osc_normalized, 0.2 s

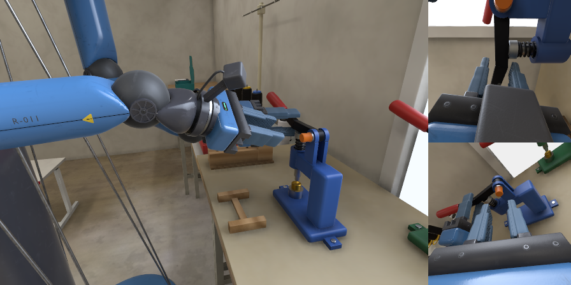R 453 -122 220, 90 26 -36, 6 -87 -50, 29. L 543 -12 196, 100 -6 -3, -2 18 -98, 36. Base. Camera 313 -501 358, 10 92 -37, 99 -12 -4

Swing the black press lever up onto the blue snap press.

[0.000, 0.000, 0.000, 0.000, 0.000, 0.000, 0.39, -0.162, 0.010, 0.004, 0.000, 0.000, 0.000, 0.24, 0.000, 0.000, 0.000]
